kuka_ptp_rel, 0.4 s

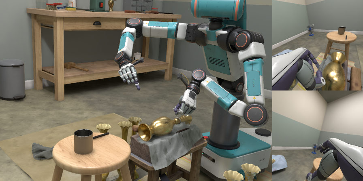R joints 118 44 -120 101 38 20 70, 621 8 633, -6 71 -70, 56 60 56, 80, tips 15 0 122, 21 95 122, 4 95 123, -12 96 120, -28 95 102. L joints 33 31 -58 140 -26 -112 121, 459 104 495, 46 -26 -85, -50 -87 0, 9, tips 18 -28 104, 18 -68 105, 6 -36 87, -9 -31 78, -18 -32 70. Torso joints 52. Camera 1311 1176 984, -49 -83 -27, -87 49 5

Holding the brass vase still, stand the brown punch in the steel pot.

R: PTP_REL {A1 2.60, A2 -9.77, A3 -8.67, A4 -8.89, A5 -9.31, A6 11.66, A7 2.19}
R: GRIP(79.9)
L: PTP_REL {A1 -16.84, A2 -7.75, A3 2.54, A4 -0.68, A5 -15.16, A6 0.59, A7 -8.85}
L: GRIP(9.8)
SET_torso({t1 -0.8})
